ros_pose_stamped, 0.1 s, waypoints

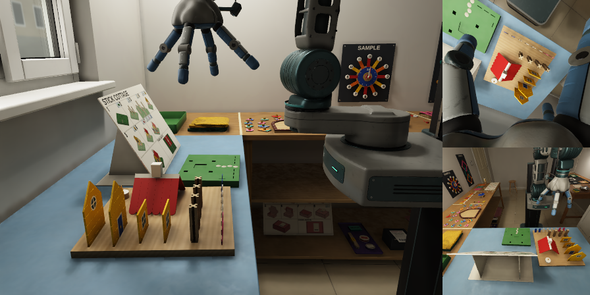R 479 45 339, -2 -1 -100, 25 97 -1, 160, tips 0 -93 158, 124 0 138, 0 93 158, -124 0 138. Base. Camera 376 774 382, 8 -95 -29, -100 -8 -1
pose: {position: {x: 0.4791, y: 0.0449, z: 0.3392}, orientation: {x: -0.124, y: -0.992, z: 0.006, w: 0.012}}
gripper: {position: 0.1604}
thumb: {thumb_x: 0.0000, thumb_y: -0.0933, thumb_z: 0.1575}
index: {index_x: 0.1241, index_y: 0.0000, index_z: 0.1380}
middle: {middle_x: 0.0000, middle_y: 0.0931, middle_z: 0.1576}
ring: {ring_x: -0.1238, ring_y: 0.0000, ring_z: 0.1383}
base: {forward: 0.0000, left: 0.0000, turn_left: 0.000}

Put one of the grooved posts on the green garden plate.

pose: {position: {x: 0.4898, y: 0.0886, z: 0.2995}, orientation: {x: -0.257, y: -0.966, z: 0.020, w: 0.013}}
index: {index_x: 0.1243, index_y: 0.0000, index_z: 0.1376}
ring: {ring_x: -0.1238, ring_y: 0.0000, ring_z: 0.1381}
base: {forward: 0.0002, left: 0.0000, turn_left: 0.001}
